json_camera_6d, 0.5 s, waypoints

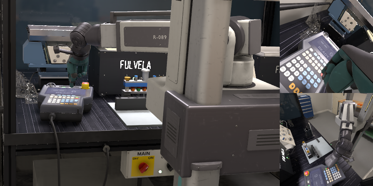R -249 -28 1724, -5 97 23, -27 -24 93, 0, tips 21 45 80, 18 50 119, 6 36 87, -9 31 78, -20 32 71. Base. Camera 509, 6 -97 -23
{"arm": {"position": [-0.249, -0.028, 1.724], "rotation": [-0.960, 0.017, -0.279, -0.275, -0.237, 0.932], "gripper": 0.000, "thumb": [0.021, 0.045, 0.080], "index": [0.018, 0.050, 0.119], "middle": [0.006, 0.036, 0.087], "ring": [-0.009, 0.031, 0.078], "little": [-0.020, 0.032, 0.071]}, "base": [0.000, 0.000, 0.000]}

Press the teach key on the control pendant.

{"arm": {"position": [-0.250, 0.001, 1.731], "rotation": [-0.960, 0.017, -0.279, -0.275, -0.237, 0.932], "gripper": 0.000, "thumb": [0.022, 0.045, 0.081], "index": [0.018, 0.049, 0.119], "middle": [0.006, 0.036, 0.087], "ring": [-0.009, 0.031, 0.078], "little": [-0.019, 0.032, 0.071]}, "base": [0.000, 0.000, 0.000]}
